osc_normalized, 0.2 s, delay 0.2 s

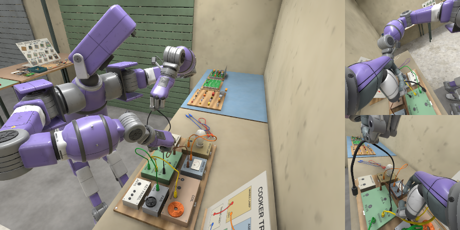R 425 85 195, -29 18 -94, 46 89 3, 13, tips 17 27 107, 18 67 108, 6 43 74, -10 40 66. L 343 135 316, -14 -6 -99, -46 89 1, 0, tips 17 -40 107, 19 -52 108, 7 -45 64, -10 -43 57. Base. Camera 868 -306 694, -60 62 -50, 71 70 1

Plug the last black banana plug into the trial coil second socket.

[-0.138, -0.045, 0.011, -0.005, 0.024, -0.079, 0.72, 0.000, 0.000, 0.000, 0.000, 0.000, 0.000, 0.000, 0.000, 0.000, 0.000, 0.000, 0.000, 0.000, 0.000, 0.000, 0.000, 0.000, 0.000, 0.99, 0.000, 0.000, 0.000, 0.000, 0.000, 0.000, 0.000, 0.000, 0.000, 0.000, 0.000, 0.000, 0.000, 0.000, 0.000]
